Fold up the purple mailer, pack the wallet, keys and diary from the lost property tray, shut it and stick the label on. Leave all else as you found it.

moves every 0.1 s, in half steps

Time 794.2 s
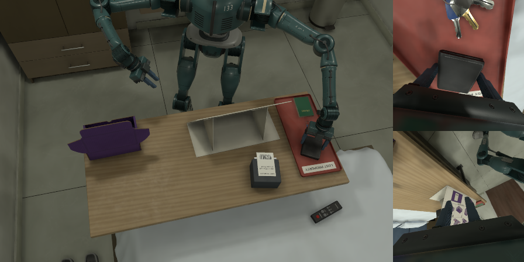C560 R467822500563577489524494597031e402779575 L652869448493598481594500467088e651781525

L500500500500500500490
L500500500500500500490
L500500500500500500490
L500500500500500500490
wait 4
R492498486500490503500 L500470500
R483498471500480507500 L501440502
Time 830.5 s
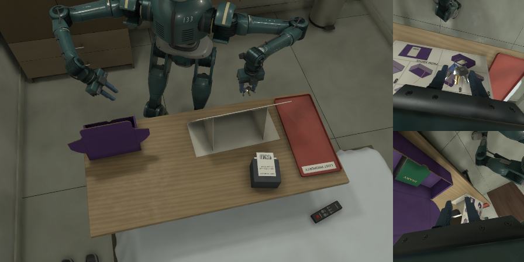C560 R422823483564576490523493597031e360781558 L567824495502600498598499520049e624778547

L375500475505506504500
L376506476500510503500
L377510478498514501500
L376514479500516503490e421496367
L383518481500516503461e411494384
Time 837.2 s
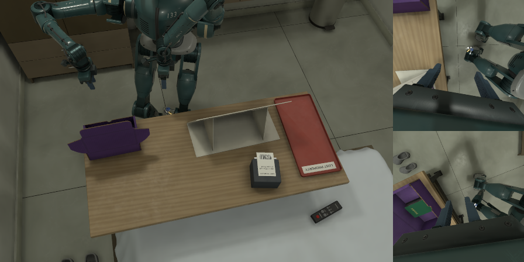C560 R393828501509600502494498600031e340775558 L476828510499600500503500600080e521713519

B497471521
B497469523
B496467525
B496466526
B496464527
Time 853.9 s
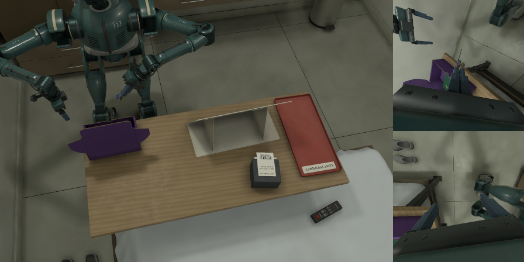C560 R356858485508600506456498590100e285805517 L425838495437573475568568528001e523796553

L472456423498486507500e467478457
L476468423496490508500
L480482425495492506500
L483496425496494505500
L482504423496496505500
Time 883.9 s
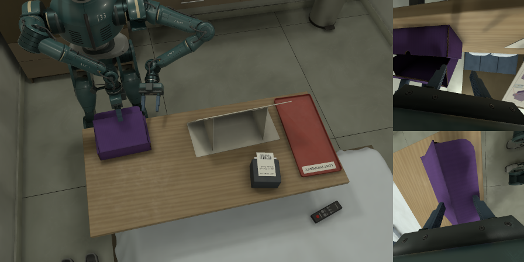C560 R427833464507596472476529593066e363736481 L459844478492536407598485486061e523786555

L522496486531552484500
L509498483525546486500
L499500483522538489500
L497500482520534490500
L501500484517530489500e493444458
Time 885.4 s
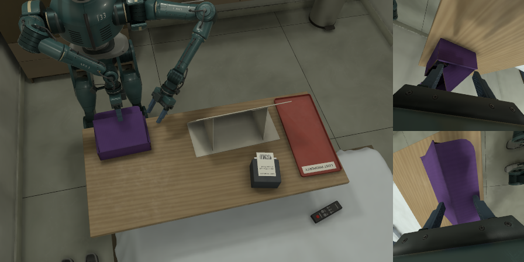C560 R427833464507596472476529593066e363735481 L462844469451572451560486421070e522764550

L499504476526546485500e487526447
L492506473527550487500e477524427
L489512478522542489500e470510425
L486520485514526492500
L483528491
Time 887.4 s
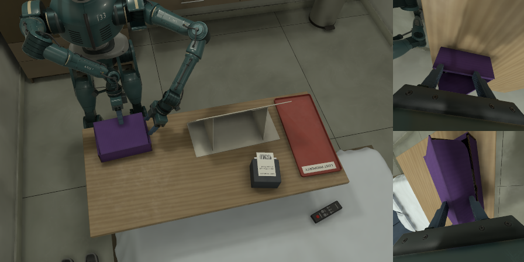C560 R428839461511588455478547586050e365742479 L456853462448585486525500403070e514772529

R501534504485500497506e512536489
R500534503489500496500e504544482
R498530507499500498506e495542481
R495516519514502505500e485524484
R491504534528502507510e477510487
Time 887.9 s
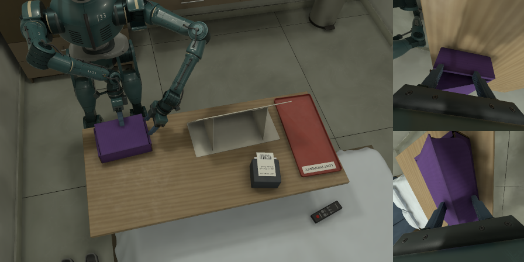C560 R427846464511587452479549585061e365751474 L456853462448585486525499403070e514772529

R491510534533500507500e477512487
R493524528530500507500e485524487
R498530517522500506500e492526489 L500504500
R499530508515500503500e500524493
R500530503
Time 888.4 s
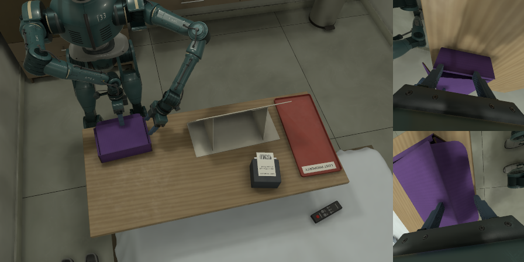C560 R426851470506596474477527593071e362756472 L456853462448585486525500403070e514772529

R498528501
R500518500
hold
hold
hold
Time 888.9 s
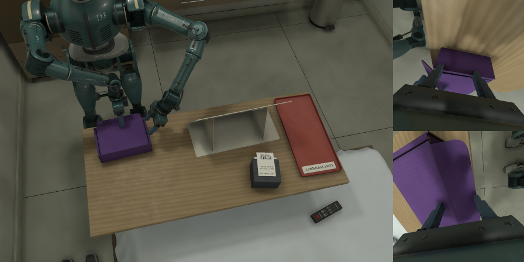C560 R426853470507596473477528593071e363757471 L456853462449585486525500403069e514772529

R499498506
R497484510
R497470510
R499462508501500502509
R501456502
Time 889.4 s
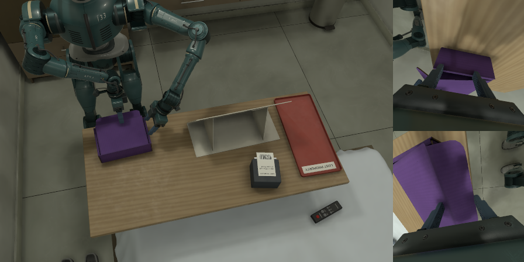C560 R425848472506596474477526594075e361754472 L456853462448585486525500403069e514772529

R502450493503500500515
R502448486e481470505
R502446483503500500512
R503446485
R503450488
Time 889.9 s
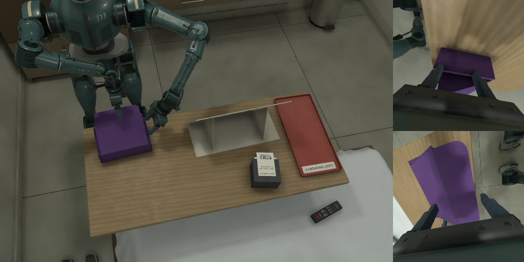C560 R426833469506597476477525594100e356747473 L456853462448585486525500403070e514772529

R501470492
hold
R502500499
hold
hold
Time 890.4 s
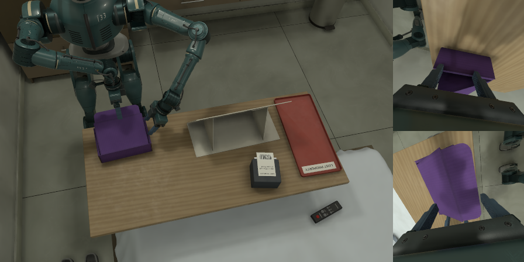C560 R426829468506597476477525594100e355745473 L456853462448585486525500403070e514772529

hold
R498526507504496502510 L500506500
R494550512507494502500 L500510500
R495552504506496501500e507524492
R501542492
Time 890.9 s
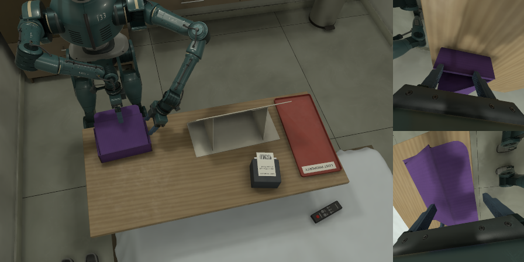C560 R425838469506598480474521594110e356749472 L456853462448584486525500403070e514772529

R505528481
R506518475
R508510471
R509506468
R510504467
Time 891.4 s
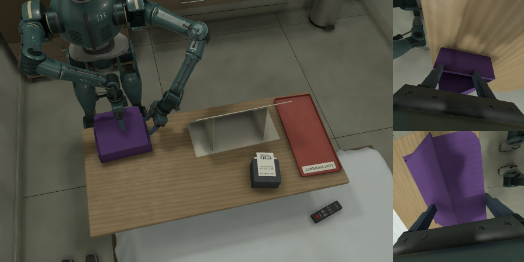C560 R427842462506598480474521594110e358754470 L456853462448584486525500403070e514772529

R509502466500500500495
R509508468497500500500
R509514468493500498485
R509512468488500497500
R506514475485500497500e512494506
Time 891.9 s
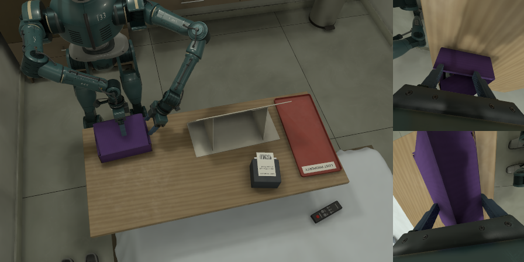C560 R430844454507596473474527593095e359757470 L456853462448584486525500403069e514772529

R505510484488500497500
hold
hold
R500504503497500500486
R497510510499500498482
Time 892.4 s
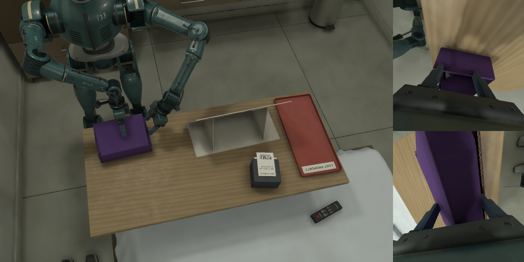C560 R430845453509594468474533591090e360756471 L456853462448584486525500403070e514772529

R496516508518500504500
R495526514540500512500
R495530514537500512500
hold
hold
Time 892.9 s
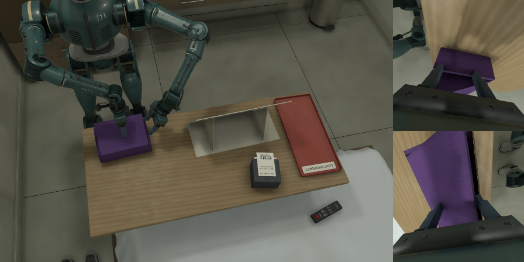C560 R430847455504599484473517595078e360761470 L456853462448584486525500403069e514772529

hold
R500506503506500501500
hold
R499506506500500500493
R497504512490500497500
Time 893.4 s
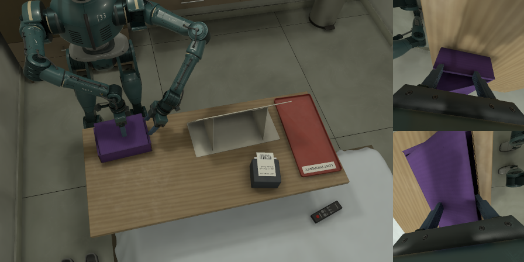C560 R430847455505598482474519595073e360761470 L456853462448584486525500403069e514772529

R495500519485500497490
R493498520484500495500e504468509
R494498525481500495493
R491496532475500494500
R491504534485498497509
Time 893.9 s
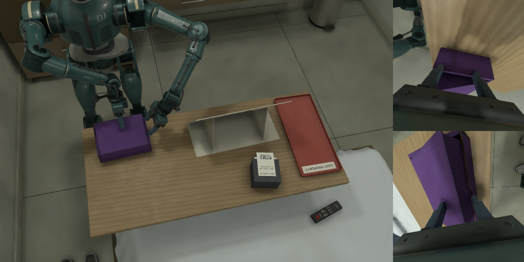C560 R427846462510592463475538589062e361752472 L456853462448584486525500403070e514772529

R493518530510498503500
R496528521522500506500
R497530512519500505500
R499530506511500504500
R498530501e509516498
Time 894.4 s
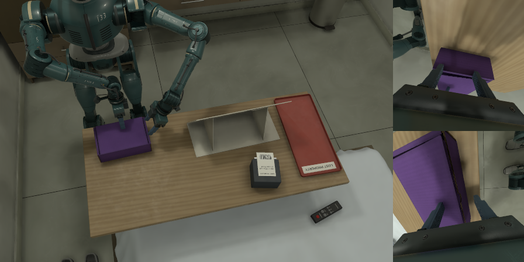C560 R426853466507596474474527593070e362757471 L456853462448584487525500403070e514772529

R500522500e508506501
R500512500
hold
hold
R500476500503500500460 L498474501499502498466
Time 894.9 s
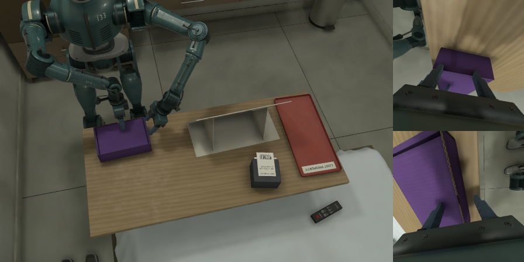C560 R426855466507596474474527593070e363758471 L456853462448585487525500403069e514772529

R496448501503500500460 L497438502e504462512
R478436497506500498460 L497410500499500498500
R456442496512500496460 L494400499
R434450490518498494460 L494390495
R419456489521498491465e383482491 L492382493e497452512
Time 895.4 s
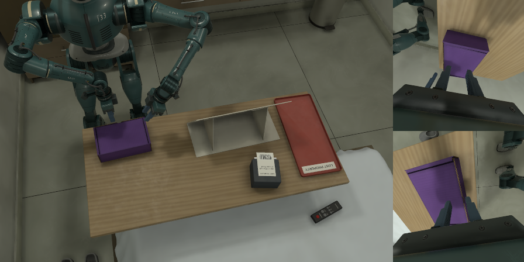C560 R415839465511598484474518595029e347750469 L455826461449585486525499403036e515762533

R412458487523500490500e377488501 L491378492e492450509
R413458488522500493500 L491388494e491458504
R413458488522498493500 L495432496e494476502
R419462489521498491500 L499478498e497492500
R450478493514500495500 Le499500498
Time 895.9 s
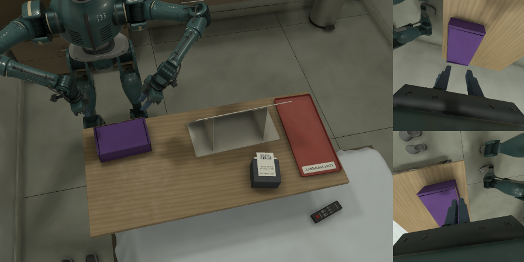C560 R392828461520598504474502597005e314749472 L454807460449585487525500403036e513753535

hold
hold
R502502499
hold
hold
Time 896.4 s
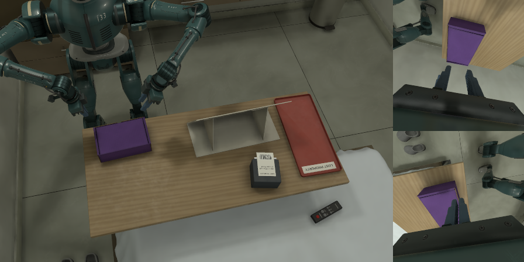C560 R392827461519598505474501597005e311749473 L454807460449585487525500403036e513753535

L502502499
L505502494498496501500
L510502487494492499500
L519502478492486496500
L527502467488480497500
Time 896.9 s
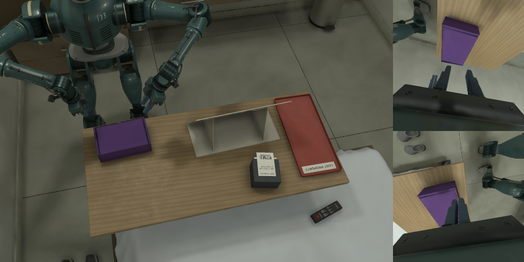C560 R392828461519598504474501597005e312749473 L457808456451585479532495406036e514753536

L536502458484476499500e510512513
L544498452482472499500e511520512
L552494446478468497500e512516516
L561486441472464499500e513514520
L568480441468462501500e515516526
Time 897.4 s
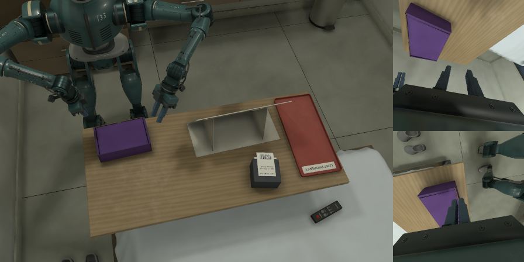C560 R392828461519598504474501597005e312749473 L471806442463577448558475423036e517757539

L574470441464462502500e514518525
L578460443459464506500e514520525
L580450449455468507500e515522529
L580442459454472505500e514522532
L574434471452478506500
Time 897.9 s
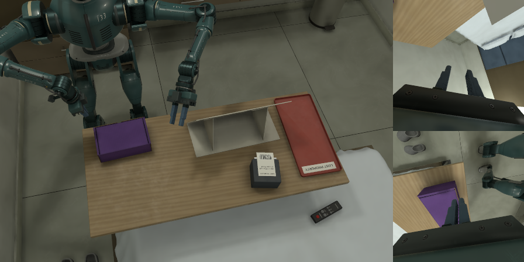C560 R392828461519598504474501597005e312750473 L492793428481547414579454458036e521762547

L565430483452484504500
L556428495453492501500
L546432505454498495500
L537436515459504489500e507516530
L524442522462508484500e507508532
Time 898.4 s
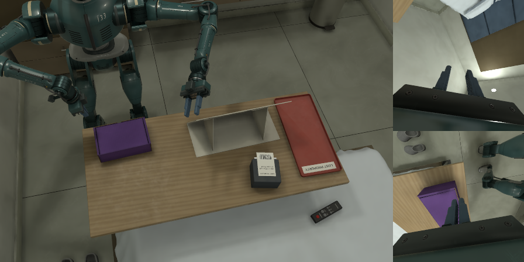C560 R392827461519598504474501597005e311750473 L505774429485508402577439483036e523768556

L516448528466510478500e506518531
L508460534471514472500e506520531
L507470535477514470500e505516529
L500482536481516469500
L497494535486516465500
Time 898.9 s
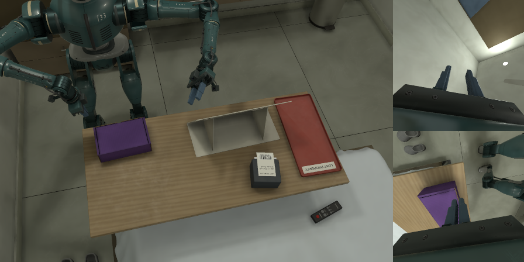C560 R392828461519598505474501597005e312750473 L506766438470492405556418490036e524772564

L497502535490514464500e502508526
L498512534496512465500e502512526
L500522533500512467500e503508523
L503526533503512468500e501504522
L506532531506508468500e501504524
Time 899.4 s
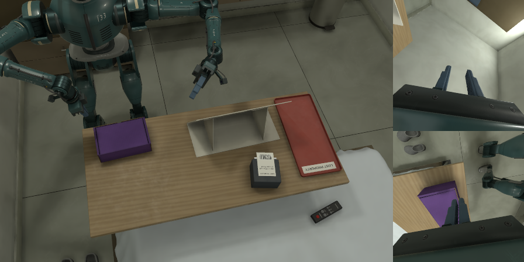C560 R392828461519598504474501597005e311750473 L506771448458503409525404486036e525774571

L511534527507506470500e501504522
L512534526509506473500e500502520
L515532523509504476500e499502516
L516530521509502478500
L516528518509502483500
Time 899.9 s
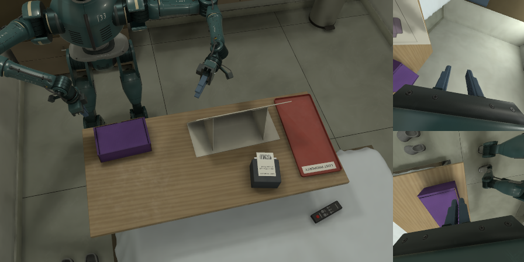C560 R392828461519598504474501597005e312750473 L510780455457520412501403477036e524774577

L515524516509502486500
L513518513507500487500
L510512510506500491500
L505508506504500495500
hold
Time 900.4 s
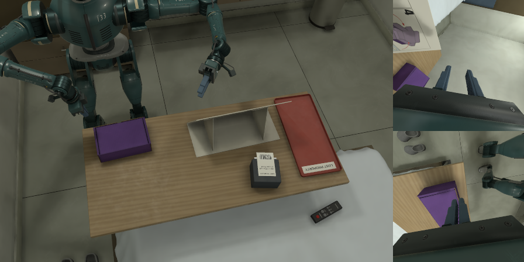C560 R392828461519598504474501597005e312750473 L513784457459529413492404472036e524774579

hold
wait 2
B500502499
B500505498
B499508497
B499510497
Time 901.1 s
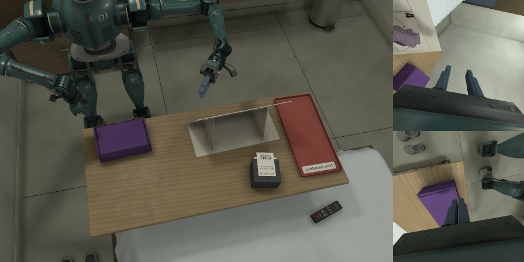C560 R393828462519598504475501597005e313750474 L514784457459529414492404472036e526774578

B499512496
B499515495
R500500500 B498517494
B498519493
B498521493
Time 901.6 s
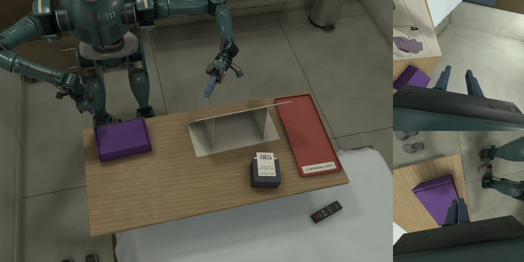C560 R400827465519598504477501597005e319750478 L520784457457529415491404472036e534774578

B498523492
B498524491
B498526490
B498528490
B497530490
